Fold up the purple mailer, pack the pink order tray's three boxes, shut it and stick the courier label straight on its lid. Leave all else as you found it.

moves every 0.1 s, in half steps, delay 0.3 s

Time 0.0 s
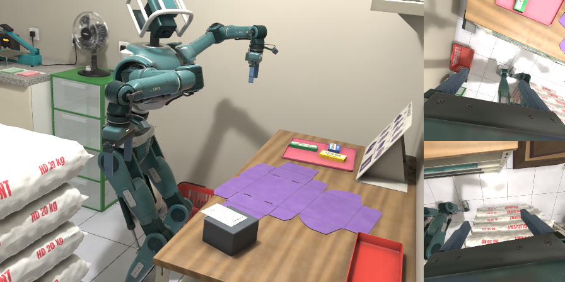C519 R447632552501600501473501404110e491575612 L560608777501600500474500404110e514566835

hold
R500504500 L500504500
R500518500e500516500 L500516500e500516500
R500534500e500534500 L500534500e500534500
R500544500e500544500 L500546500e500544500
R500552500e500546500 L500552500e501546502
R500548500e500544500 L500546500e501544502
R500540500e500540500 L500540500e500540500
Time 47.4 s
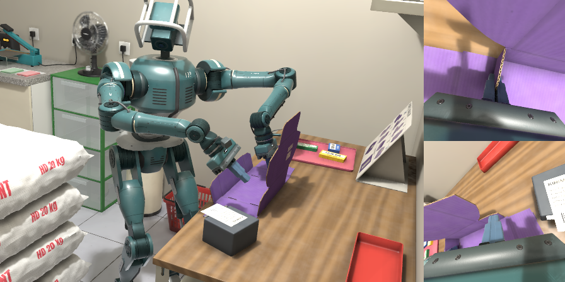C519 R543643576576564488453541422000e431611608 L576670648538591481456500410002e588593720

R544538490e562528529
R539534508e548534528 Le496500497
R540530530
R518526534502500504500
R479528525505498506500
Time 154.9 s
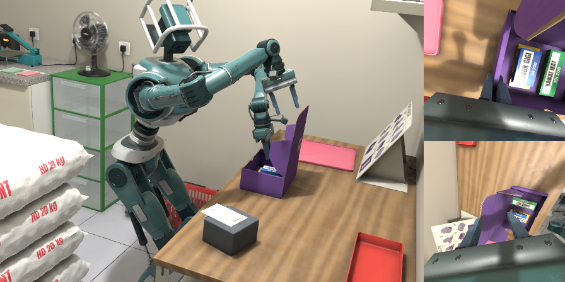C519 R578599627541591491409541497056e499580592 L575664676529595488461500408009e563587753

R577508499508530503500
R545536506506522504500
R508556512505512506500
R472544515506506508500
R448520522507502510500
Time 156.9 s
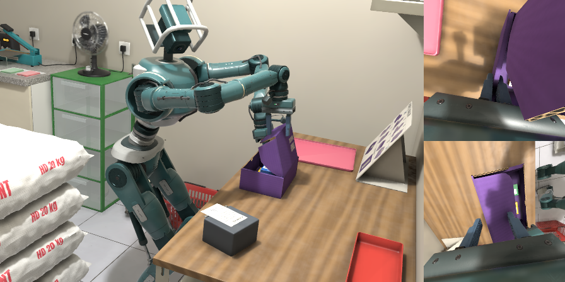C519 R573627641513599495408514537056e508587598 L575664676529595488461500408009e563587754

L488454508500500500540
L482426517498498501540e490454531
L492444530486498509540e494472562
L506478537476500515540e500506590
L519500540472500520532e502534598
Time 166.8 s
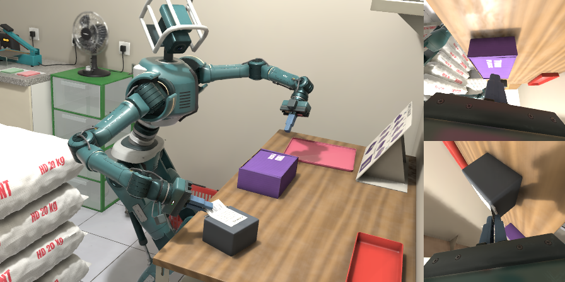C519 R516654547593533515465588530001e412634593 L589635680468573439577483439000e563595775

R492426515e486480502
R500428524e487480501
R514444540503496501500e491484500
R526464556503494501500e496486497
R540480572501494502500e496490500
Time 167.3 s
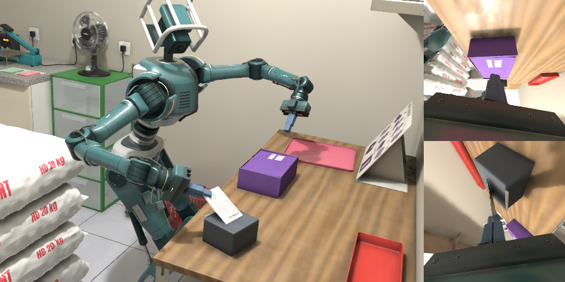C519 R514643549593533514464588530000e409631594 L589635680468573439577482439000e563595775

R549492585502492504500e500488496
R553498590504492503500
R555500589504492503500
R553498590502492504500
R551498591502492504500e523470474
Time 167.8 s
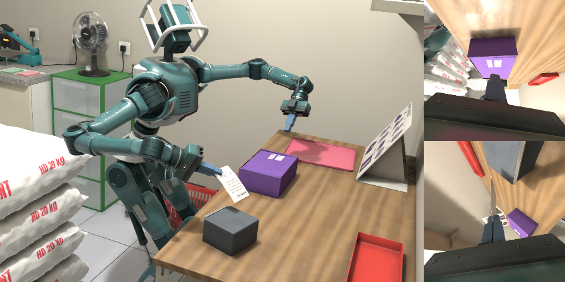C519 R521634564592534519461587530000e408627593 L589635680468573439577482439000e563595775

R553498590502490504500e534472469
R553498590504490503500
R553498590504492503500
R553498590501492502500
R553496590501492502500
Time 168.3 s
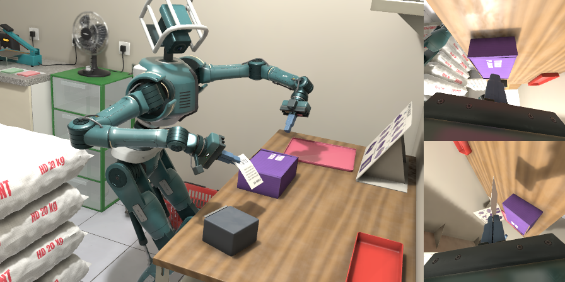C519 R537634592589537528455585528000e414619586 L589635680468573439577483439000e563595775

R553498590504492503500
R553498590504492503500
R553498590502492504500
R553498590502492504500
R548498584504494503500e599472494
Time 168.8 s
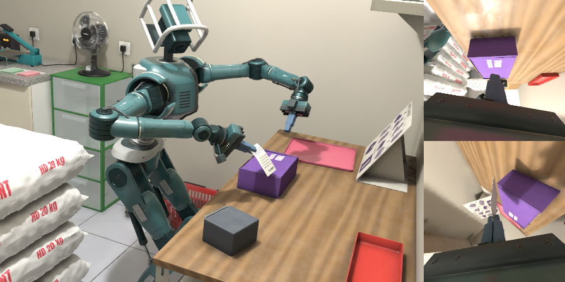C519 R551633618585539536451583526000e433607576 L589635680468573439577482439000e563595775

R528498551503496501500
R509498515
hold
hold
hold
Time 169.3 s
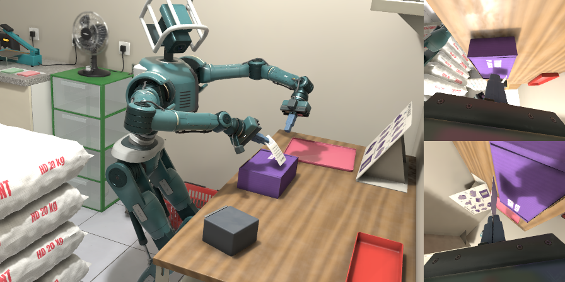C519 R564633640581541542447581524000e458600573 L589635680468573439577483439000e563595775

hold
R499500498
R501500497
hold
hold
hold
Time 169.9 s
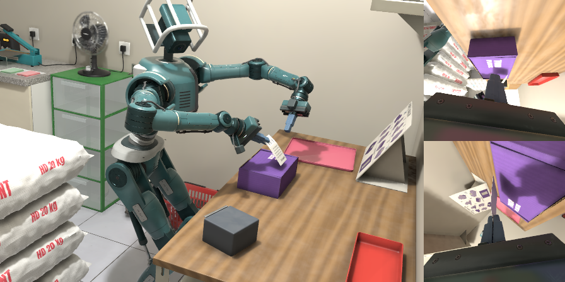C519 R564633640581540542447581525000e458600573 L589635680468573439577483439000e563595775

R500516504506500513500 L489512463
R498532510511500524500 L480522423
R491540509510500522500 L476526410
R481540511508500516500 L475526413
R481538511507500515500 L476526414
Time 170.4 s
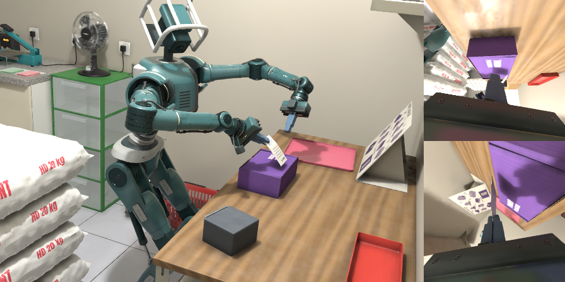C519 R564634640580543543444579526000e459599573 L588636677468573439577482439000e564596773

R487536506506500513500 L475526417e496508429
R493536503505500511500 L471528428e494506439
R495530503505500511500 L469530439
R498518501 L474536455
R500506500501500502500 L481538469
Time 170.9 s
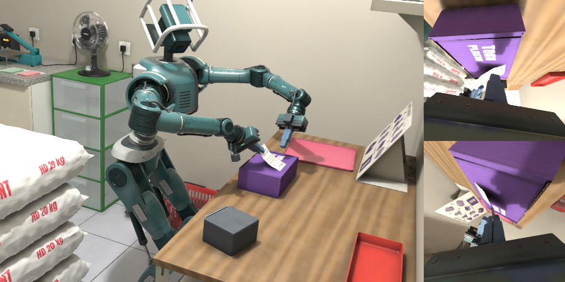C519 R560645642572552546432566531000e461599574 L582644653468573440577483439000e564599752

R500500500 L489534485
L496524495
L500512500
L500506500
hold
